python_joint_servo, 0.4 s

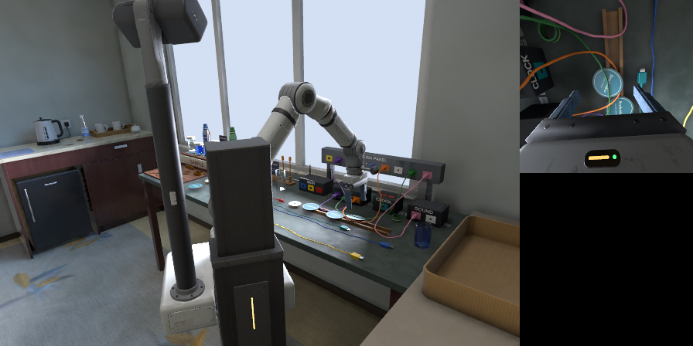R joints 65 38 94 -6 47 87, 284 -532 89, -6 -4 -100, -52 86 0, 100. Torso joints 430. Base. Camera -815 88 615, 93 -19 -30, -22 -97 -6
arm.servo_j([1.142, 0.660, 1.647, -0.104, 0.825, 1.525])
arm.gripper.move(0.100)
torso.move(0.430)
base.move(0.000, 0.000, 0.000)

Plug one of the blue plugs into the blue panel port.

arm.servo_j([1.153, 0.679, 1.661, -0.096, 0.801, 1.625])
